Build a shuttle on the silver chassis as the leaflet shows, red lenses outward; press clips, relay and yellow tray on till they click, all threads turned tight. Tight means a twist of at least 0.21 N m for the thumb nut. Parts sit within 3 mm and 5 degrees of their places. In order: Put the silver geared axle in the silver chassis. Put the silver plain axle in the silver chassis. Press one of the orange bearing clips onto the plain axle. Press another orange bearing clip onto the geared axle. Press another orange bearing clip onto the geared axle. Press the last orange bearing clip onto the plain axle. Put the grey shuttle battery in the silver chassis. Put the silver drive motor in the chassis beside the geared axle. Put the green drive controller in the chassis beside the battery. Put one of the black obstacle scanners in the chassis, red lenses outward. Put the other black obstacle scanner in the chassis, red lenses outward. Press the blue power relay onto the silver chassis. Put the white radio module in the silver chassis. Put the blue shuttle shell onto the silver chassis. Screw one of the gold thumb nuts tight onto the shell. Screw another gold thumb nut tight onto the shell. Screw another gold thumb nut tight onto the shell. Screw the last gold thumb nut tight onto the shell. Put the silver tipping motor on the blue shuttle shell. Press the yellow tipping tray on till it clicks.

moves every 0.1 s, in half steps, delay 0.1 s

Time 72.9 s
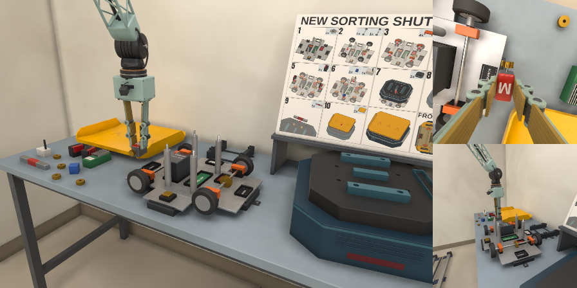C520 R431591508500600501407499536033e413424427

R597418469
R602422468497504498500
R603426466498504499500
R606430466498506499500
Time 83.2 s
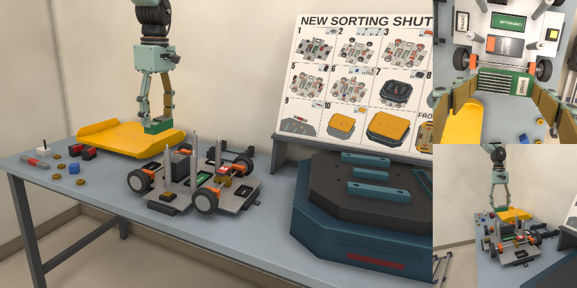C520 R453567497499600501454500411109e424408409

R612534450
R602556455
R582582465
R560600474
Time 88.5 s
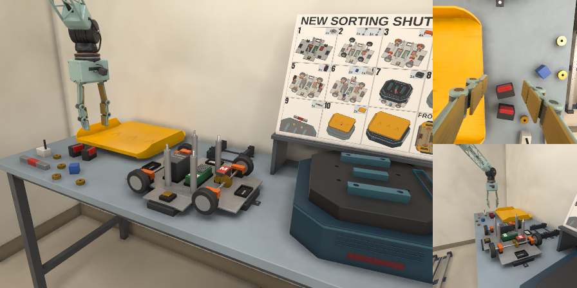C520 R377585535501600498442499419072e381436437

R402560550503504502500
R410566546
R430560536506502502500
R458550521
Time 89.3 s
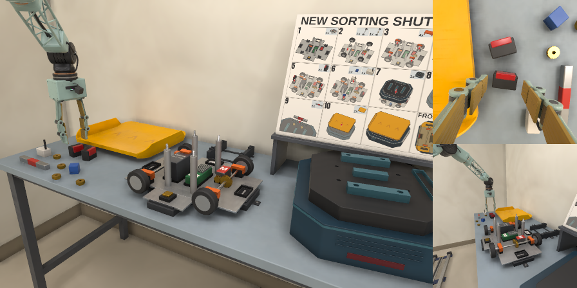C520 R351604548501600500439500421072e365459448

R500500500
R500508500
R500524500
R500540500
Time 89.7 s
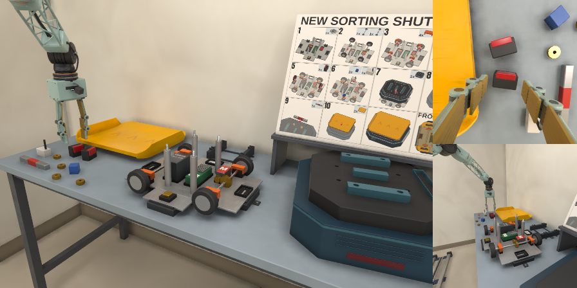C520 R351604548500600500439500421072e365458448

R500546500
R500540500
R500530500
R500518500
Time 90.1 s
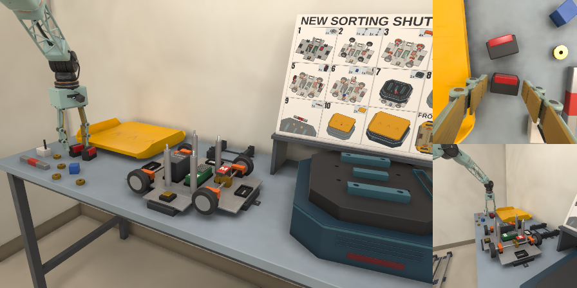C520 R351613548500600500439500421072e365464450

hold
hold
hold
R500500500500500500471
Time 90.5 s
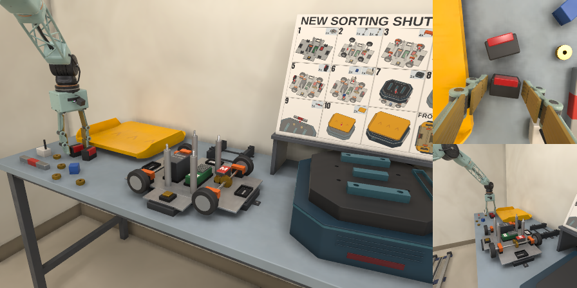C520 R351615548500600500439500421072e365465450

hold
hold
hold
hold
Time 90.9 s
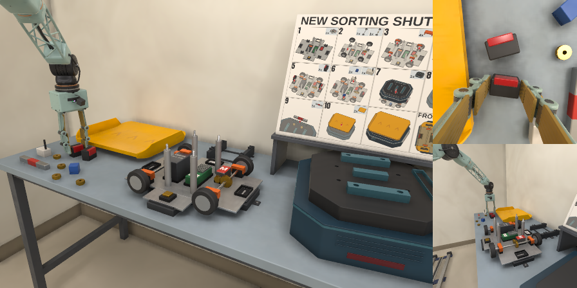C520 R351615548500600500439500421055e365465450

hold
hold
hold
R500476500
R502450501500504500500
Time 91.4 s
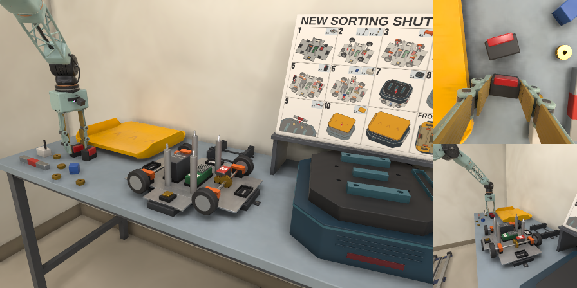C520 R351615548500600500439500421055e365465450

R507422497500524500500
R514412495499548502500
R524410488497562500500
R536412481497566500500
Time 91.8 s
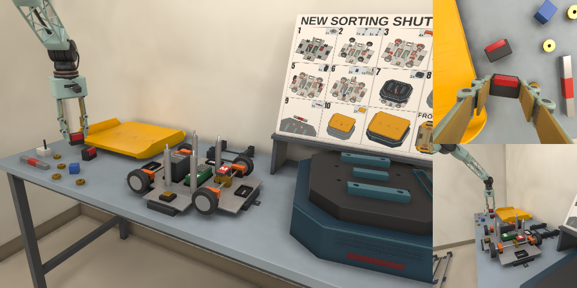C520 R353599547500600502422501437055e366455446

R548424478497566500500
R559432473497566500500
R568446468497566500500
R576456463496568499500
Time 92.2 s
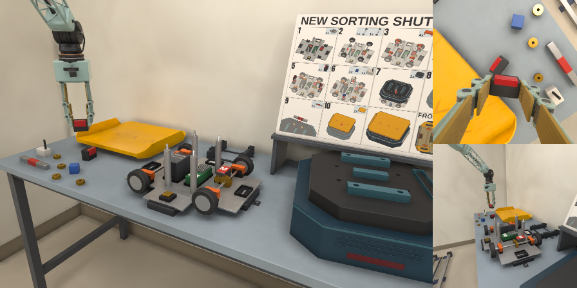C520 R363583542500600502402500482055e372441440

R581468463496566499500
R584478462496566499500
R585488460497566500500
R585494460498566499500
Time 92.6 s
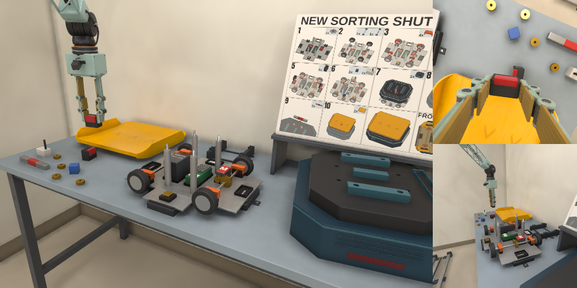C520 R380577534500600501405499531055e382431434

R584502459498566499500
R585506460498566499500
R585512460498566499500
R584516459497566500500
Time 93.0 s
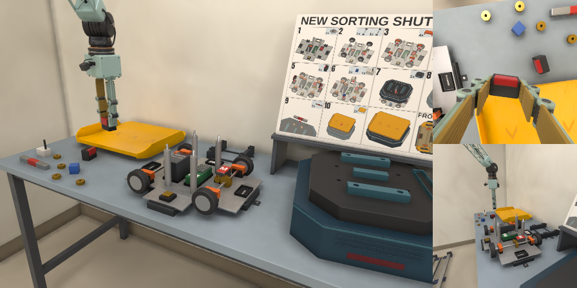C520 R398578526499600501431499573055e393425430

R582522461497564498500
R581524463497564498500
R579530463498566499500
R580532464500566497500
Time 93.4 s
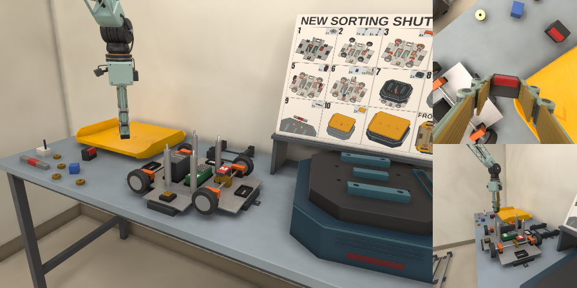C520 R416583518499600500473500596055e403423427

R579538463500566497500
R575542465498566499500
R571552467498566499500
R563556471498560499500
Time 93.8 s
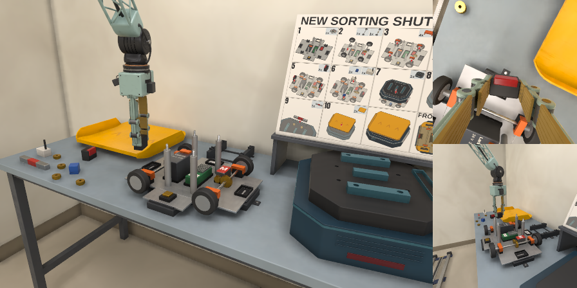C520 R432591510499600500522500597055e413425427

R544552477501540498500
R524540488501518498500
R508522496
R501508498500500497500
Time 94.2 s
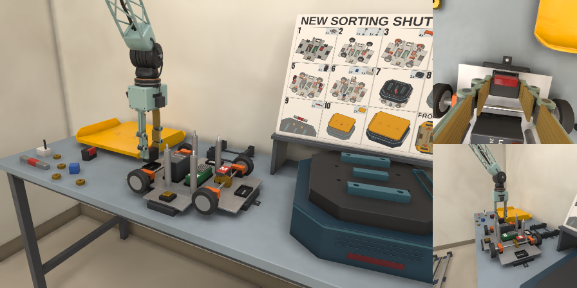C520 R440601507499600500546500589055e421430429

hold
hold
R502516501
R502530501
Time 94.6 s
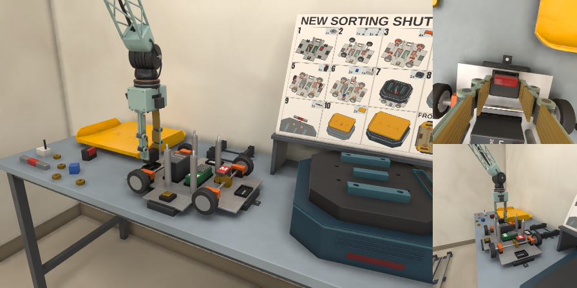C520 R440602506500600500546500589055e420430429

R502534501
R500524500
R498512499
hold
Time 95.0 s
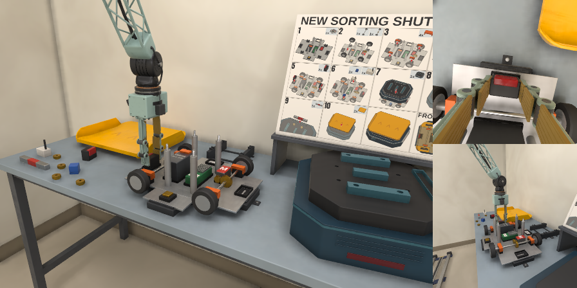C520 R441608506500600500546500589055e421434432

hold
hold
R501502498500500500517
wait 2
R500502500
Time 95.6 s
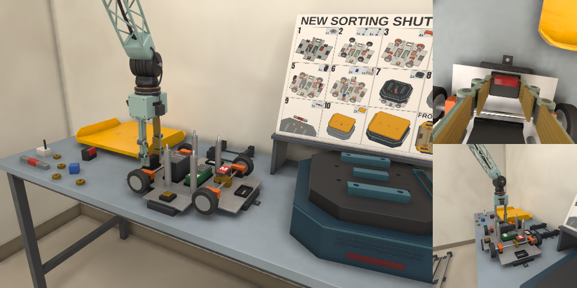C520 R441608506500600500546500589058e421434432

hold
hold
R500490500
R500472500
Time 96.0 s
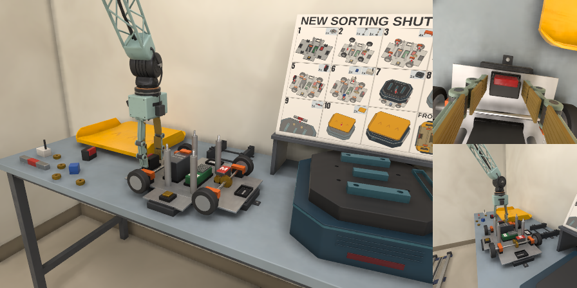C520 R441608506500600500546500589072e421434432

R492452504
R481436509500498500500
R459434520500494500500
R435444529497492500500
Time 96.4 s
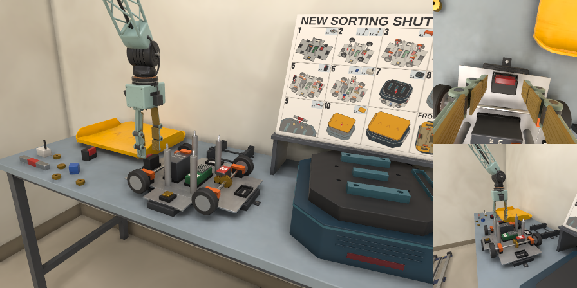C520 R438597508500600501545499589072e419428428

R412462543497492500500
R396478548498492499500
R389492551500490500500
R387504554500490500500
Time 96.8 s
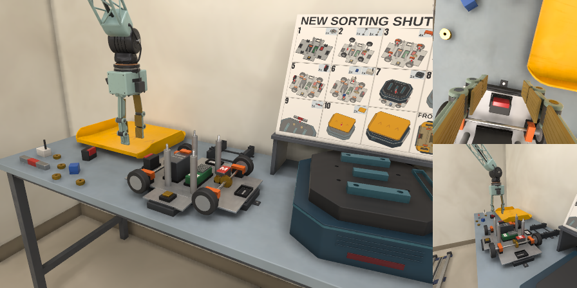C520 R419590516501600500539500592072e408426429

R388512552500490503500
R388518552500490503500
R391524552502490501500
R391528552503492502500
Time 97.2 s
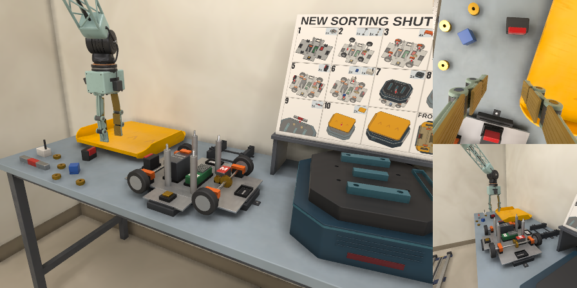C520 R395592527501600499533501595072e393433435

R393534549503492502500
R399538548503490502500
R415540540503492502500
R444534526
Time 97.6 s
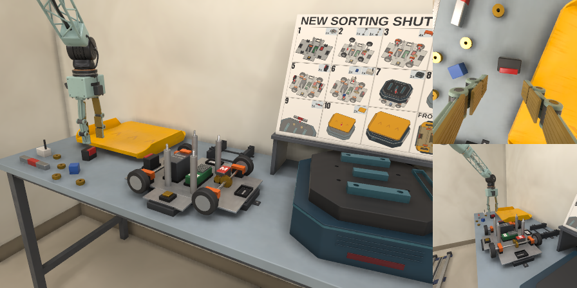C520 R373599537501600498526501596072e380444442

R472522515
R491512506
hold
hold
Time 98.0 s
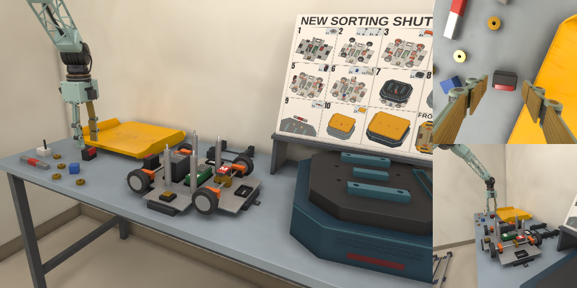C520 R367604540501600499526500597072e375450445

hold
hold
R501500498
hold
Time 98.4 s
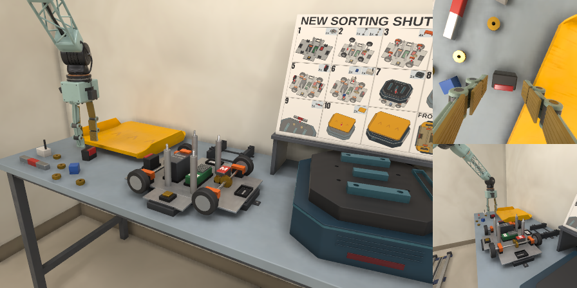C520 R367604540500600500526500597072e375449444

hold
hold
R500516500500498500500
R501532498
R500546500
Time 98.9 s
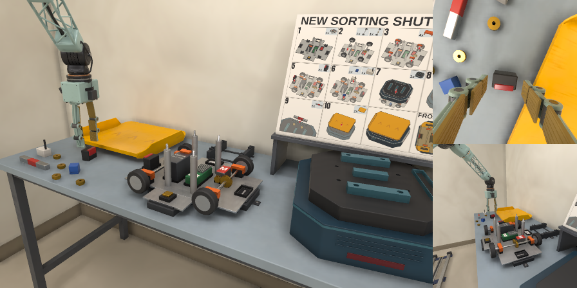C520 R368604540500600500525500597072e375450445

R500544500
R500536500
R500524500
R498512499
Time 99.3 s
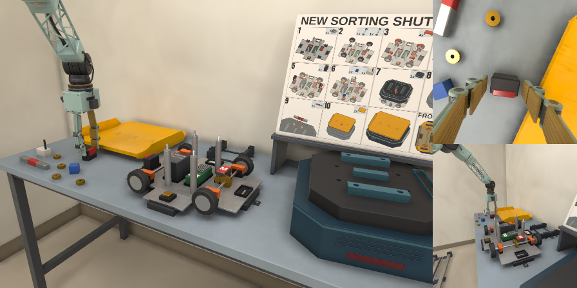C520 R368613540500600500525500597072e375455447

hold
hold
R500498500500500500471
hold
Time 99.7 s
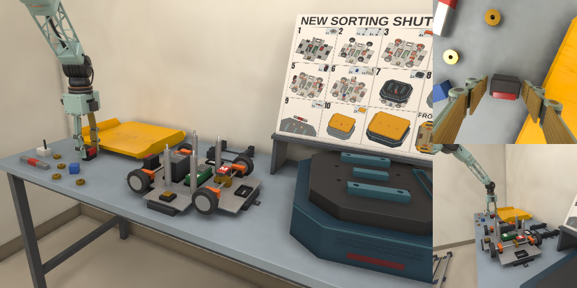C520 R367615539500600500525500597072e375456448

hold
hold
hold
hold
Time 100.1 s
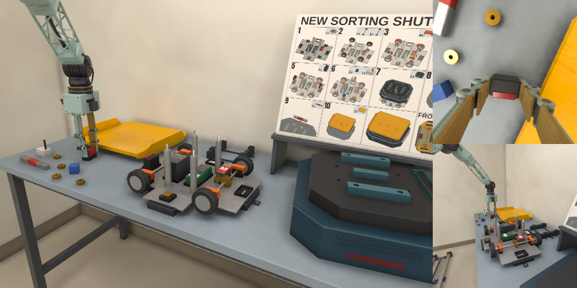C520 R367615539500600500525500597055e375456448

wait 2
R503484500
R510466497
R531450485
R557448472
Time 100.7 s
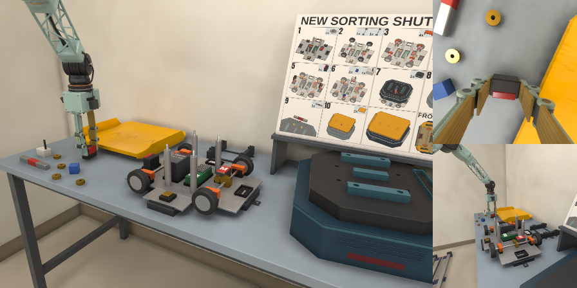C520 R368612539500600500525500597055e375454447

R584446459499504502500
R597448451
R603452449497504500500
R606458448496506499500
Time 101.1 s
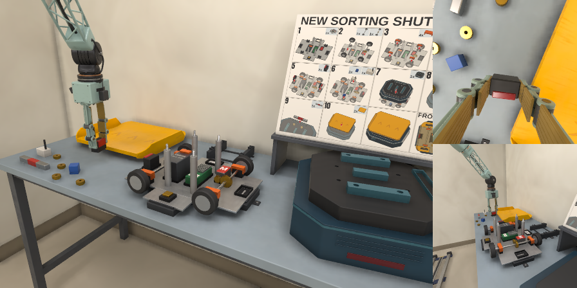C520 R384601531499600502526498596055e385440440

R607460447
R609462445494504498500
R609464445497504498500
R610468446497506498500
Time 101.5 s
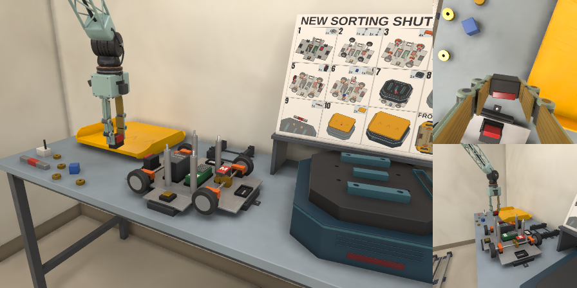C520 R406592520499600502530499596055e399428432

R610470446
R610472446497504498500
R611474445497504498500
R611476445497506498500
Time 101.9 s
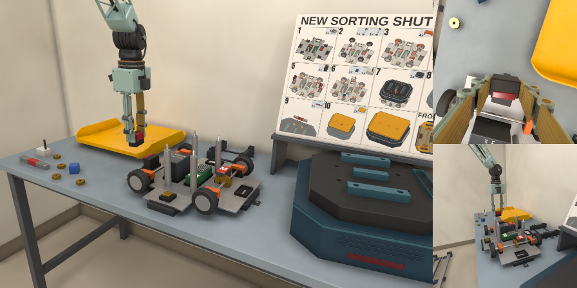C520 R429586509499600502533499594055e413420424

R611478445
R610480446497504498500
R613482446497506498500
R613484446
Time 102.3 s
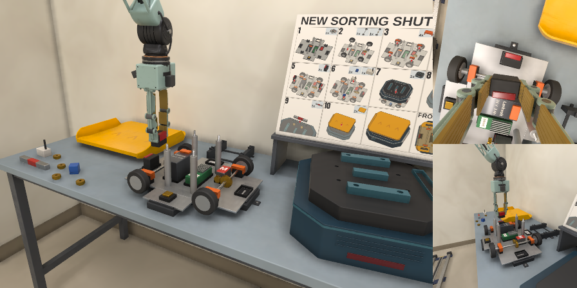C520 R453581498499600501536499593055e426415416

R614488444498504499500
R611492445498504499500
R611496445497506498500
R611500445498506496500
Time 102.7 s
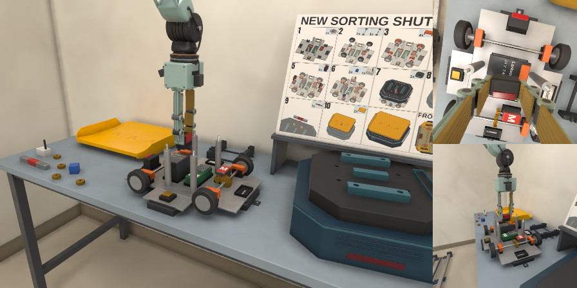C520 R477579486498600501539500592055e440413408

R613508446
R611514445500504497500
R609524445500506497500
R606536448
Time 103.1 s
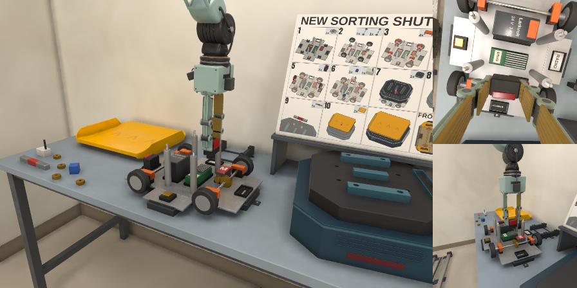C520 R501580474499600500542500591055e454415402

R593550456500504497500
R576564463500504497500
R553574474499504494500
R533570485
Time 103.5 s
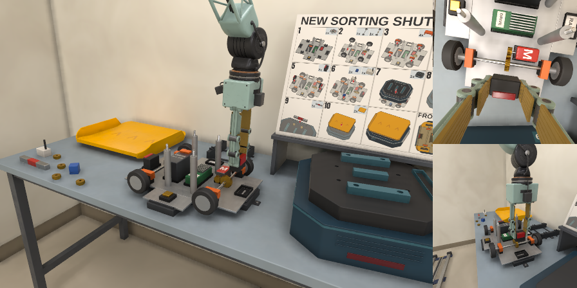C520 R520590465498600500545501589055e469423399

R514552495
R503530500500500497500
R499512502
hold
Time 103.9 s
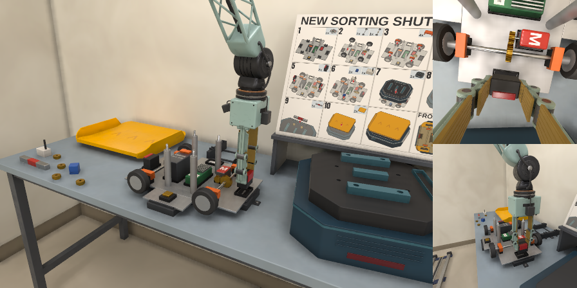C520 R525601463500600500546500589055e473430402

hold
hold
hold
R500514500
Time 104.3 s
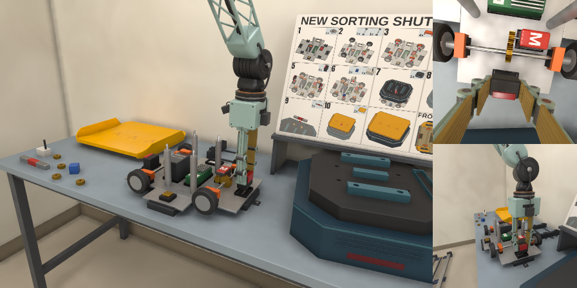C520 R525602463500600500546500589055e473430402

R500528500
R500534500
R500526500
R500514500
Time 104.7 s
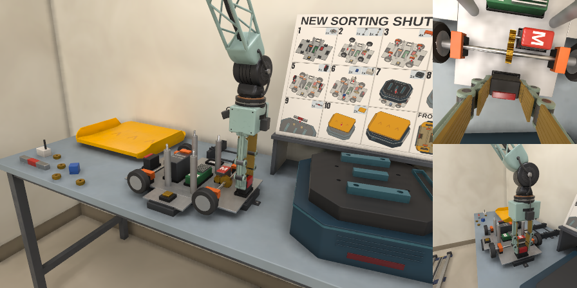C520 R525606463499600499546501589055e475433403

hold
hold
hold
R500504500500500500517
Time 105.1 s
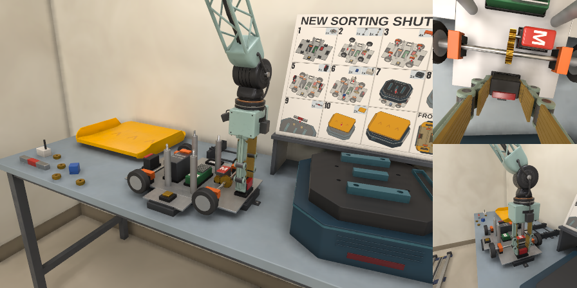C520 R525608463500600500546500589055e475434404

hold
hold
hold
R500494500
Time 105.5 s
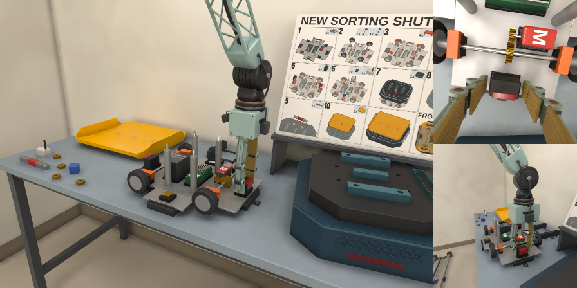C520 R525608463500600500546500589072e475434404

R500482500
R497462500
R488432503500496500500
R478404506500492500476
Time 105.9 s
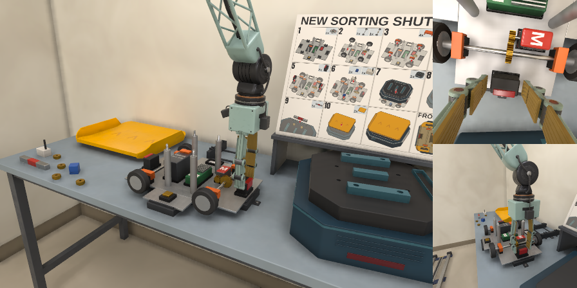C520 R525603463500600500546500589072e474432403

R457390511500488500500
R439392516499486502500
R419406523499486502500
R404422527499486502500
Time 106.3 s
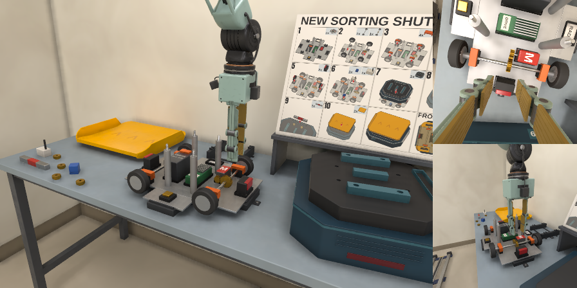C520 R515581465501600501538499593048e463417397

R391440532498486503500
R383456532498486503500
R377470534498486503500
R374480535498486503500
